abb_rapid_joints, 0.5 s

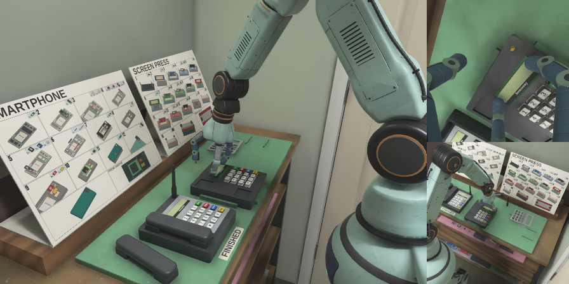R joints 23 23 119 18 21 146, 428 -172 67, 21 -2 -98, -97 8 -21, 80, tips 0 -52 147, 40 24 148, -39 24 148. Torso joints 282. Base. Camera 150 642 526, 29 -86 -41, -95 -32 2
MoveAbsJ [23.1,22.6,118.6,18.0,21.3,145.7], vmax, fine, tool0;
g_MoveTo 79.9;
Set_thumb [0.0,-51.6,146.9];
Set_index [39.6,23.9,148.0];
Set_middle [-39.3,23.8,147.8];
Set_torso [282.4];
Set_base [0.0,0.0,0.0];

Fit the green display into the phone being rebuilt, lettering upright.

MoveAbsJ [24.5,21.1,123.4,37.4,14.9,125.5], vmax, fine, tool0;
g_MoveTo 65.0;
Set_thumb [0.0,-51.8,146.9];
Set_index [27.5,22.3,146.4];
Set_middle [-27.7,22.2,146.3];
Set_base [0.0,-0.1,0.0];
